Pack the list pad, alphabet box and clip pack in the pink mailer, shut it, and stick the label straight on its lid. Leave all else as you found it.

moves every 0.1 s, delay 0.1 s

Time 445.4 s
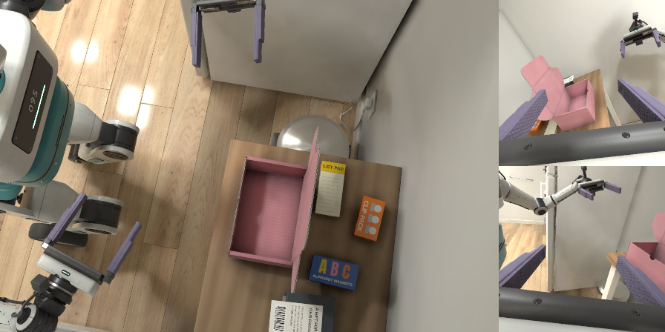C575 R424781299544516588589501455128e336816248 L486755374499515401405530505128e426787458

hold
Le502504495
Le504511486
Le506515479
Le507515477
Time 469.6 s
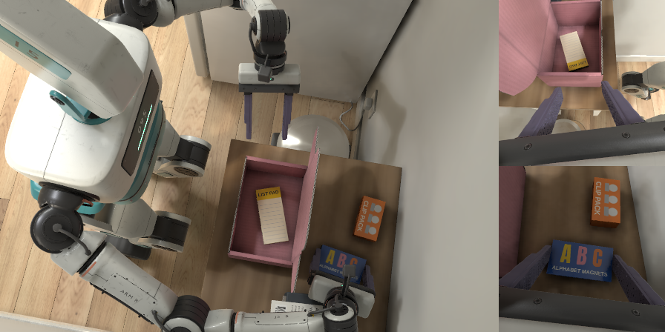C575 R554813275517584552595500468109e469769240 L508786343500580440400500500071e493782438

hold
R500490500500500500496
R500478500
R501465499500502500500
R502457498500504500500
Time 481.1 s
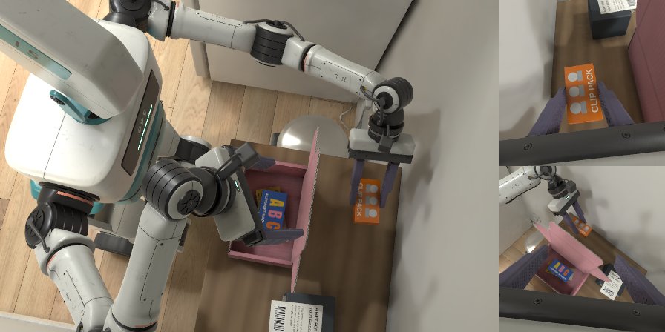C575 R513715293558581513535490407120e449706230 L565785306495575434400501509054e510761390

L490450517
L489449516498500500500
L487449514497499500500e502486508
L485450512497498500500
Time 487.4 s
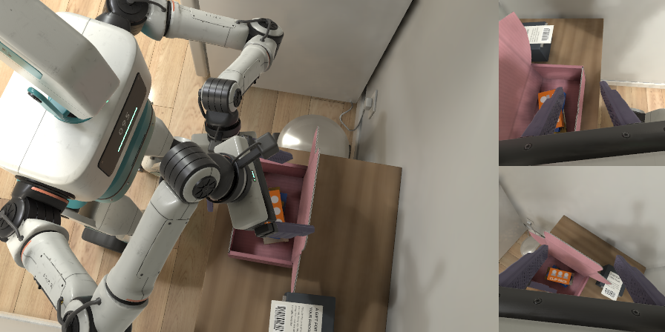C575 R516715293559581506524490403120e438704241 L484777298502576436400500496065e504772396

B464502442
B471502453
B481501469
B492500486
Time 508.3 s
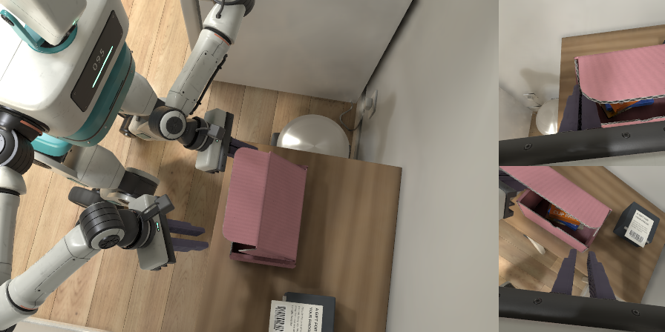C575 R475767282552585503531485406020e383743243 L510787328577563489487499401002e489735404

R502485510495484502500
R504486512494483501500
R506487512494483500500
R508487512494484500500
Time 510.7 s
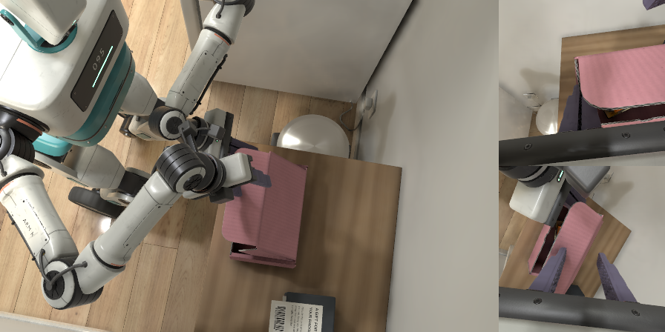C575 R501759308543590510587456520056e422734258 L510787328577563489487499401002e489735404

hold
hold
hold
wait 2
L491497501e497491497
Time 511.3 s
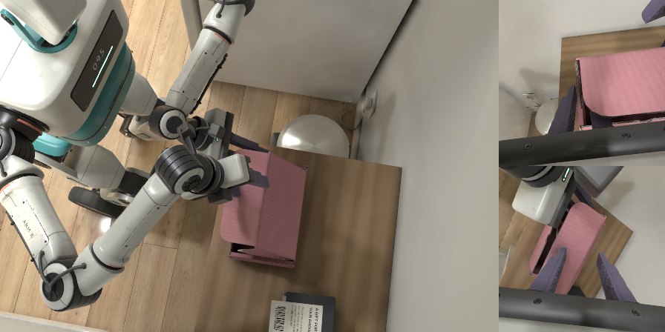C575 R500760308543590510587456520056e421735257 L510787329577563488487498401020e489735404

Re498497499 L481493502501500501500e494480495
L473490503501499502500e490473492
L471489505500499503500e488469493
L472488508500500504500e488467498
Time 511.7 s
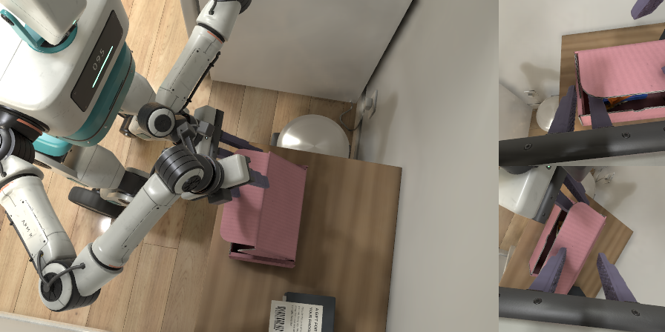C575 R500760308543590510587456520056e421735257 L502784329576564489487498401020e486728402

L478488513500501505480e491468508
L495490522500505509500e506480534
L516492529499508513500e520495561
L531495524498510515500
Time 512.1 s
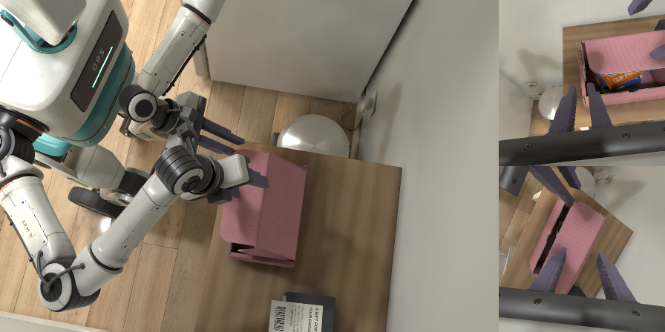C575 R500760307543590510587456520056e421735257 L494779335570570486484497401020e484715408

L537498514497510515500
L543500503496510514500
L547502494496510513500
L547505486496509513500
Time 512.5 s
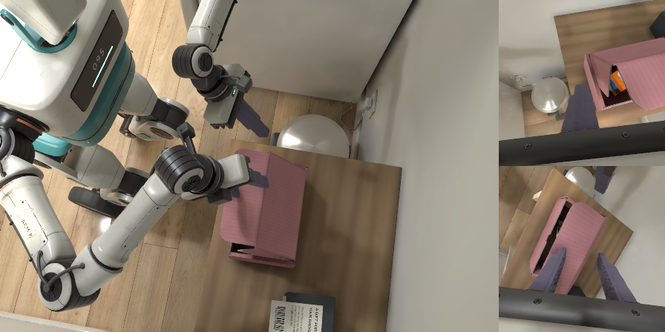C575 R500760308543590510587456520056e421734257 L510778342550583474471487405000e492721433

L545508480495509512500
L541513474495509511500
L536518469495509510500
L528525465494509509500
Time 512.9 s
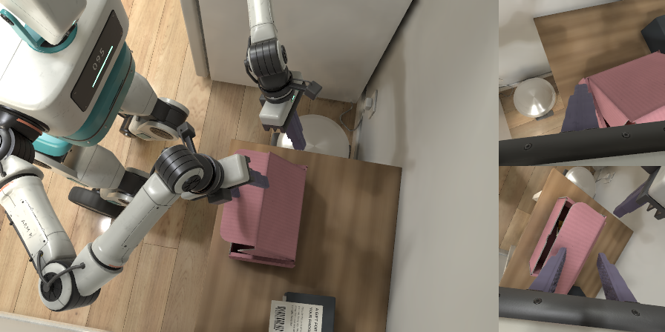C575 R500760308543590510587456520056e421734257 L529781334529588463462474411000e494731432

L519529465494508508500
L509527470495506505500
R500501500 L500522476497504503500
R499506500 L494516482
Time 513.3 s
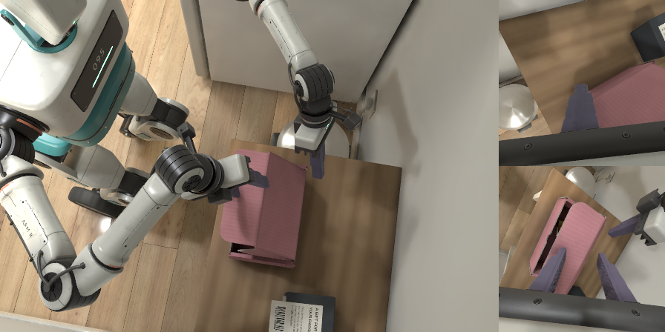C575 R500760308543590510588456520056e421734257 L539792320512587453456462418000e494741417

R497511501 L492511487
R497514501 L492508491
R498515501 L493506492
R499516500 L496504495
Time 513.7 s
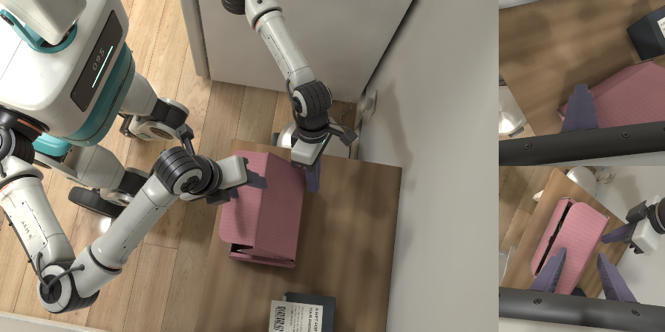C575 R499764308543590509587456520056e420736256 L536798314511587452456461419000e493744413

R500515500
R502515500
R503516500 L500500500
R505516499
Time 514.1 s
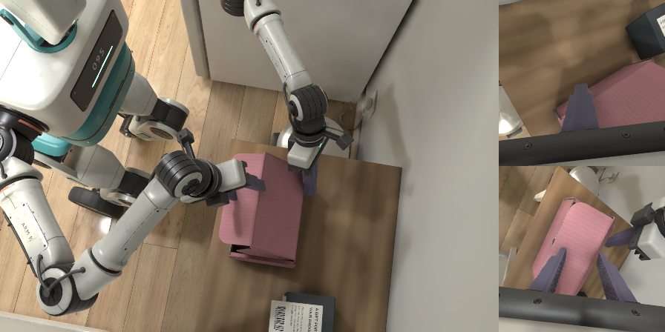C575 R499770308543590510588456520056e419739255 L535799313511587452455461419000e492745412

R506516499
R508515499
R509514499
R509513499
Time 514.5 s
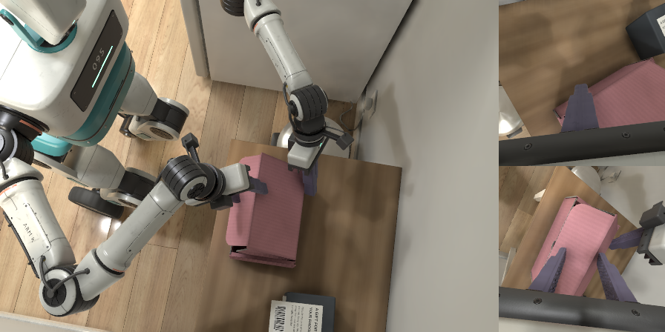C575 R500776308543590510588456520056e419742255 L535799313511587452455461419000e492745412

R509511499
hold
hold
R502502499
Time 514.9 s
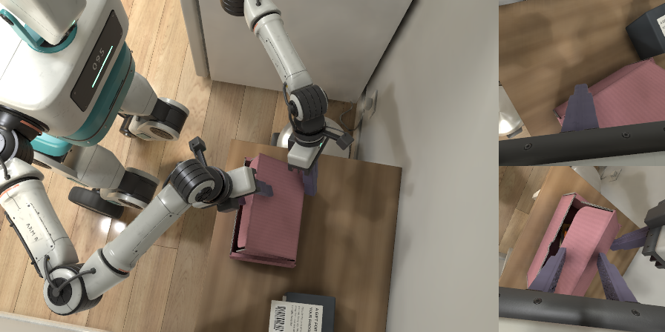C575 R503780307543590510588456520057e420744255 L535798313511587452455461419000e492745412

hold
R502502499500500499500
R500505499500500496500
R498509499499500493500
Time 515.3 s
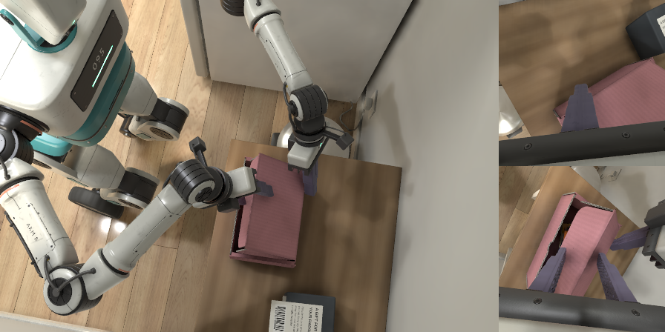C575 R503780307543590510587456520056e419744255 L535798313511587452455461419000e492745412

R496511500499500492500
R496512500499499493505
R494513500499499497500
R492513500500500503500
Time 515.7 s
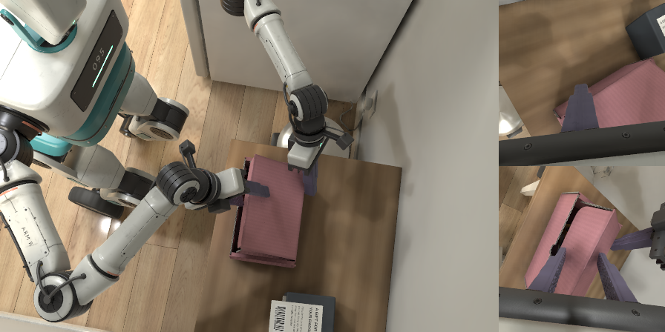C575 R502784308553585509582447520057e414748252 L535798313511587452455461419000e492745412

R491513500501500509500
R490513501501500512500
R491515501501500510500
R493515500501499506500
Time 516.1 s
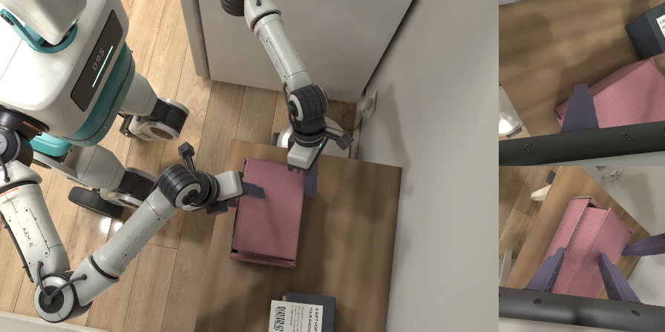C575 R498789308544589510587455520062e414749252 L535799313511587452455461419000e492745412

R495516500500499504500
R497515500
R498514500
R498512500
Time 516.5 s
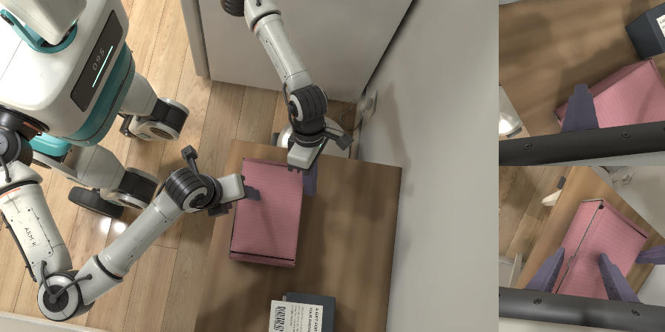C575 R496796308539592511589460520062e414751252 L535799313511587452455461419000e492745412

hold
R499503500
hold
hold
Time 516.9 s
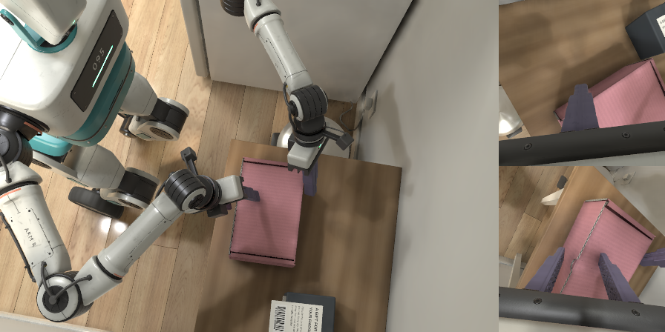C575 R495798308539591511589459520062e414752252 L535799313511587452455461419000e492745412

R499494500 L502490502
R500484500500500501500 L503479505
R503471500501499498500 L505469509
R506464500502498496500 L507464513500501499500
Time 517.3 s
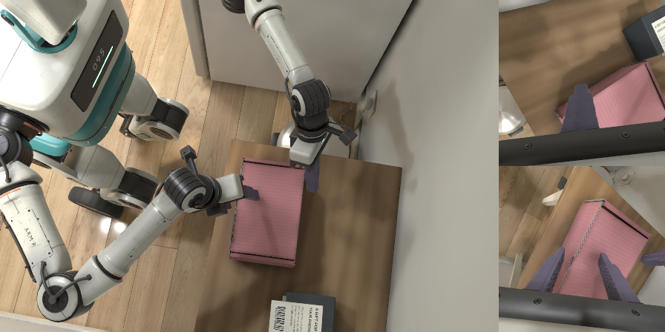C575 R495794308539591511589460520061e414751252 L536793315511587452455461419000e492743412

R518462500504496493500 L510458518500501497500
R529464502505495491500 L512454523500501495500
R533468502506495491500 L514454526500501494500
R531471502505496493500 L515455527500502494500
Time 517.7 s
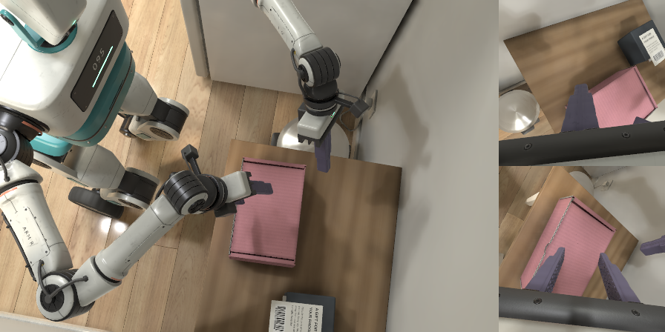C575 R504778308547586519583449523061e415747253 L541774323515586452452464420000e493734418

R523478502503498495500 L515456528500502493500
R515486503502499496500 L515456529501502493500
R508494501 L514458528501502494500
L513461525500501494500
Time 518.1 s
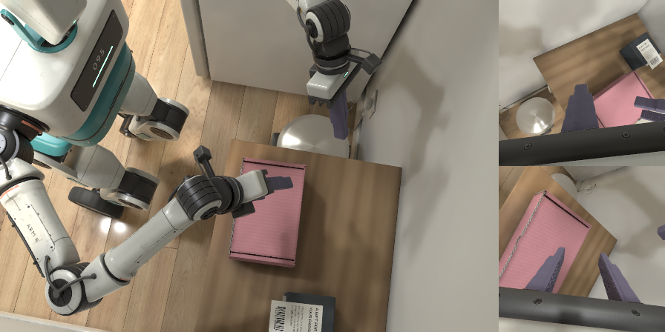C575 R513770309552581525579442523061e420745255 L547754336523584451446469421000e492725426

L510471519500501495500
L507480513
L503491506
R500500500
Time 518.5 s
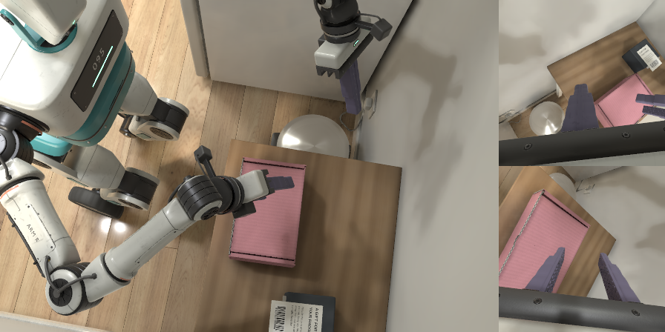C575 R514770309553581525578442523061e420745256 L551742344526583451444472422000e491719429

hold
L500501500500500499500
hold
L501500500
hold
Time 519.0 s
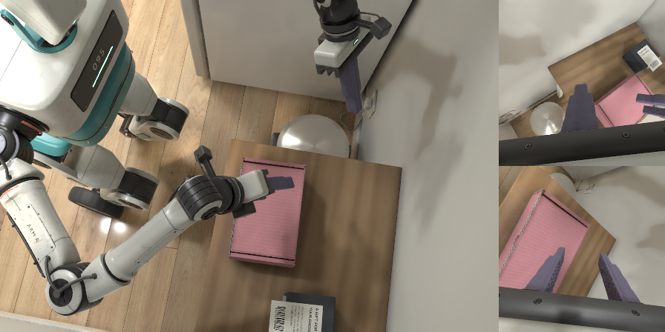C575 R514770309553581525578442523061e420745256 L551742344527583451443473422000e491719430

hold
B500500499
B500500492
B501500479
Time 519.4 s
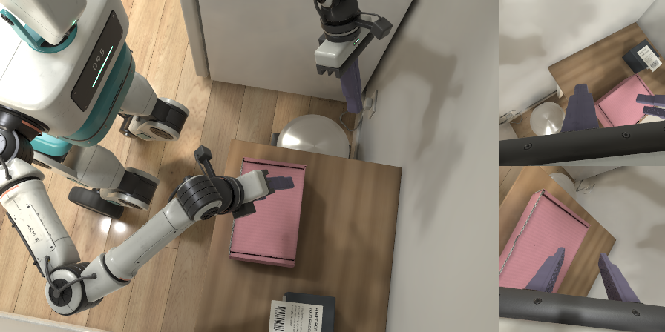C575 R513770309553581525579442522061e420745256 L551742343527583451443472422000e491719429

R499500499 L499500499 B502500464
R499501498 L499500498 B503500450
L500500498 B504500440
R500500499 L500500498 B504500433
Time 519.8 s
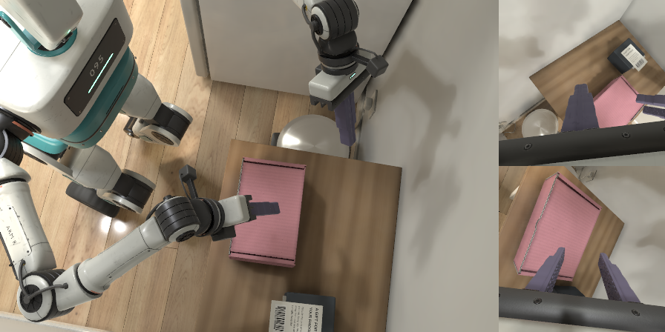C575 R504770293555581518581442513061e407745252 L546742323521583448434472430000e496719418

B504500430
R499500500 L499500500 B504499430
B504499434
R500500500 B504500441
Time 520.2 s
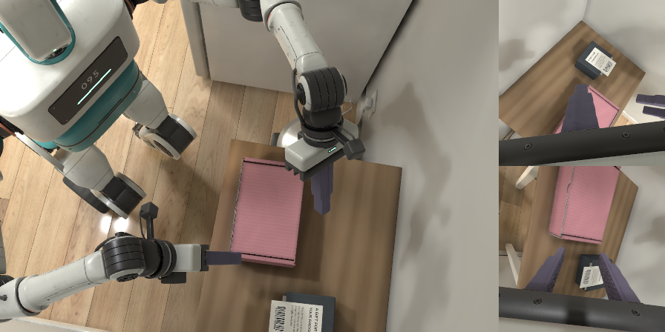C575 R484770269558581506581442495061e381745250 L531742289509583445421473445000e502719393

Re499496500 B503500451
L501500501 B502500464
B501500479
R501500501 L501500501
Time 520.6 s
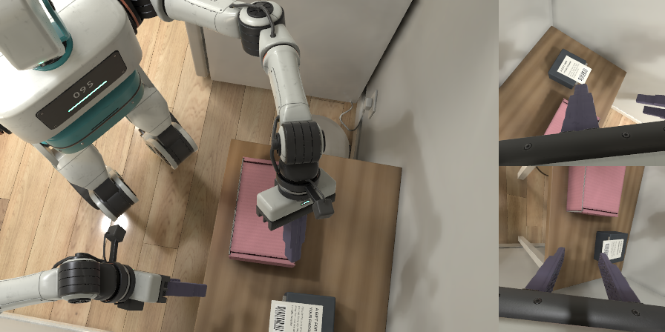C575 R469770256558581498580442484061e362744251 L518742270502583444414473457000e504719375

R502500502 L502500502
hold
hold
R500500499
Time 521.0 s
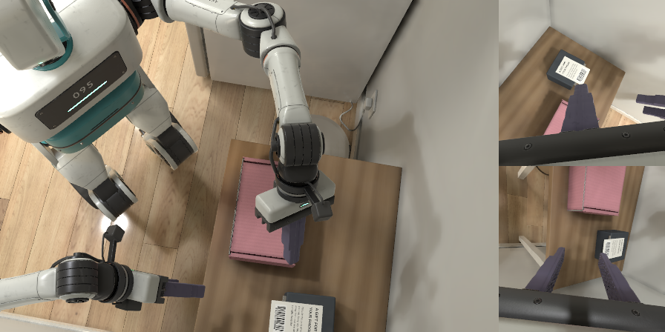C575 R469770257558581498580442484061e361744252 L518742270502583444414473457000e504719374

hold
hold
R507504497500499497483
R515508493500497494500
R523513487501496491500
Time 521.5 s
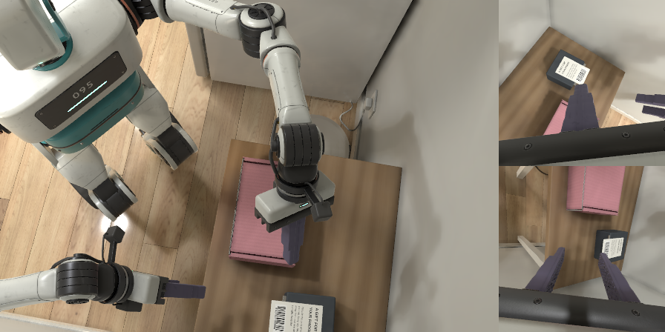C575 R470770256560580498579441485061e361745252 L518742270502583444414473457000e504719374

R531516484501495489500
R535519482501494487500
R536520481501494485500
R535520480501494485500
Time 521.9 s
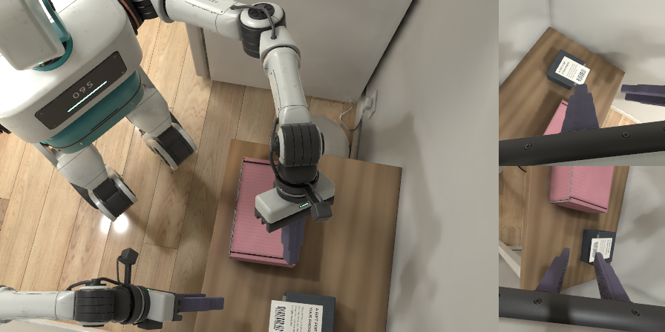C575 R483777250571570505570429489044e364753253 L518742270502583444414473457000e504719374

R535520482501493485500
R535519485501494486500
R532517488501495487500
R524512493500496490500
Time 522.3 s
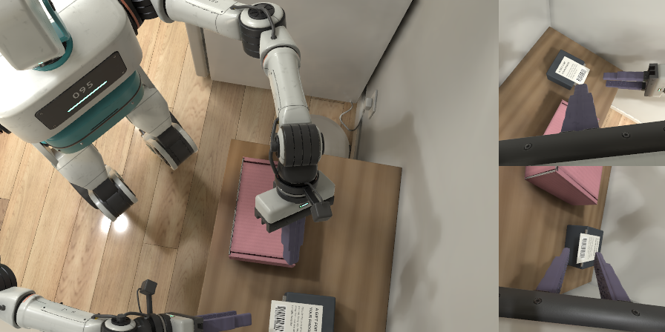C575 R498786242583553514554416494044e372765256 L518742269502583444414473457000e504719374

R516508497500498493500
R508503499
hold
hold
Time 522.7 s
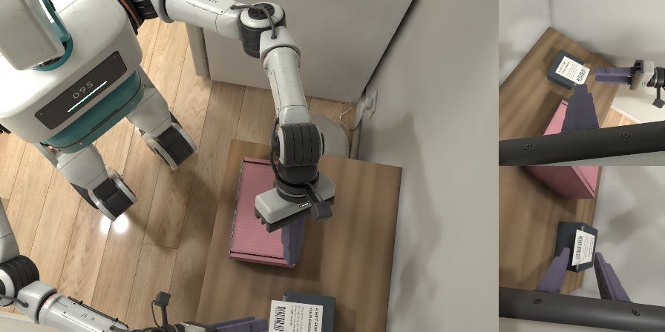C575 R506790240588544518545411495044e379770260 L518742270502583444414473457000e504719374

hold
R507503501
R514506503
R517508504
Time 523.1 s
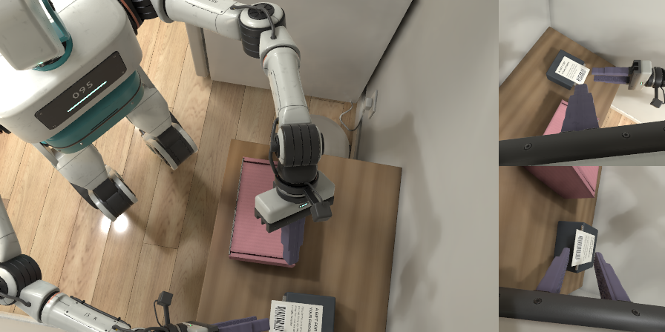C575 R508791240588544517545411495044e380770260 L518742269502583444414473457000e504719374

R516508503
R515507503
R513506503
R507503501
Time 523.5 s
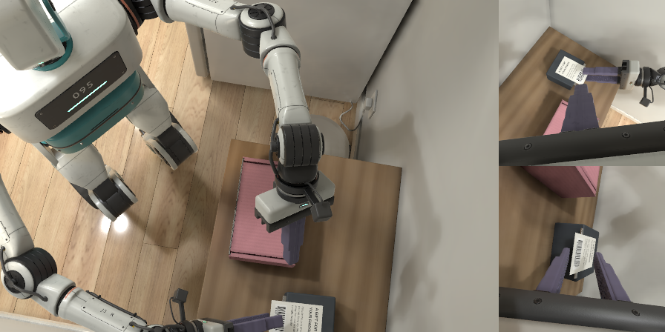C575 R515794242588544518545411495044e387770264 L518742269502583444414473457000e504719374

hold
R500500500
R500500500500500500460
R500500500500500500460
R500500500500500500460
hold
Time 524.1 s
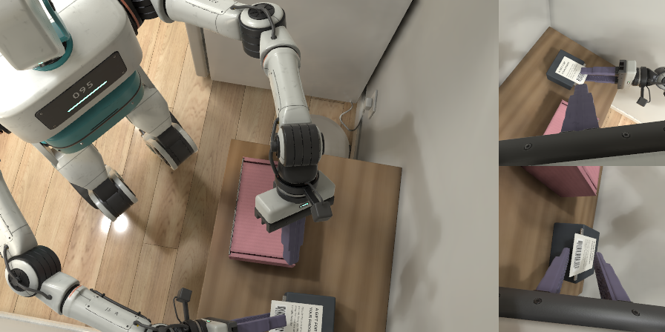C575 R516795242588544517545411495044e390770265 L518742269501583444414473457000e504719374

hold
R500500500500500500476
hold
hold
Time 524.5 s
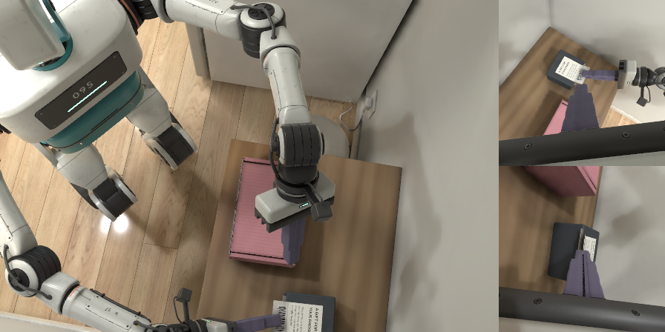C575 R516795242588544517545411495001e390770265 L518742270501583444414473457000e504719374

hold
hold
hold
hold
R501491500
